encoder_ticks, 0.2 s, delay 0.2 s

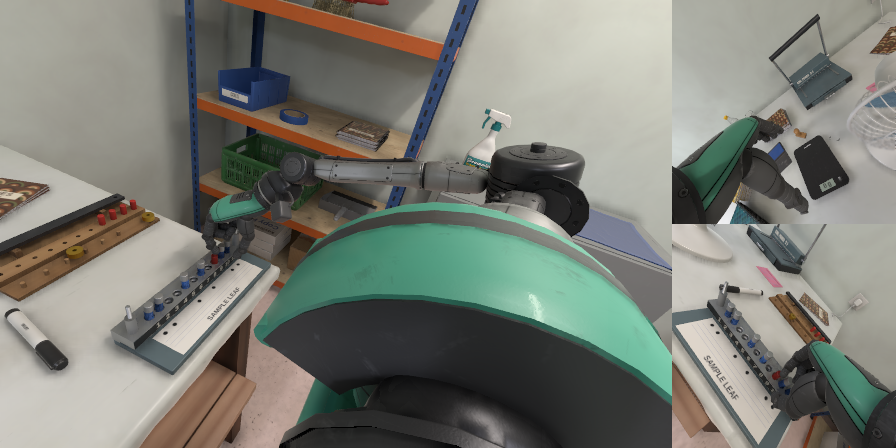R joints 87 115 -92 113 116 -37 -38, 393 -487 814, 6 3 -100, 94 34 6, 13, tips 15 26 124, 15 66 124, 6 43 73, -10 40 66, -21 39 59. L joints 103 53 -45 106 73 -108 41, 515 243 1132, 0 0 -100, -100 0 0, 96, tips 15 12 123, 21 -106 124, 4 -106 125, -13 -107 122, -28 -104 102. Torso joints 166. Base. Head -72 30. Camera 127 -84 1227, 15 -82 -55, -93 -31 21
3036,3361,1002,3330,3362,1632,1610,13,15,26,124,15,66,124,6,43,73,-10,40,66,-21,39,59,3225,2656,1536,3255,2876,815,2519,96,15,12,123,21,-106,124,4,-106,125,-13,-107,122,-28,-104,102,166,0,0,2048,1230,2390

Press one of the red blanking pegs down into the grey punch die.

3031,3350,985,3321,3361,1645,1603,15,15,26,124,14,68,126,6,43,74,-10,40,66,-21,39,59,3229,2649,1533,3250,2873,813,2519,96,15,12,123,21,-106,124,4,-106,125,-13,-107,122,-28,-104,102,165,0,0,2048,1230,2390
